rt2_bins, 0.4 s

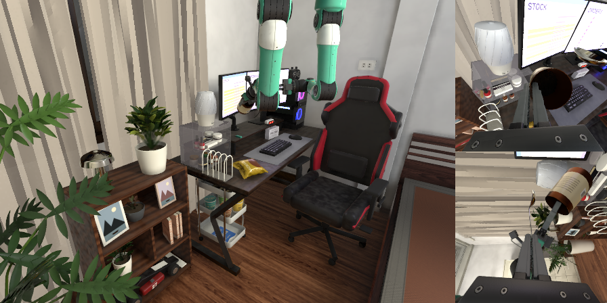R 254 -113 1187, 62 78 -6, -11 1 -99, 2. L 373 -61 1095, 79 -34 -51, -28 -94 20, 5. Base. Camera -579 981 1368, 66 -65 -37, -70 -72 1

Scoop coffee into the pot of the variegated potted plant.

0 128 128 128 128 128 128 254 128 128 128 128 128 128 244 130 143 141
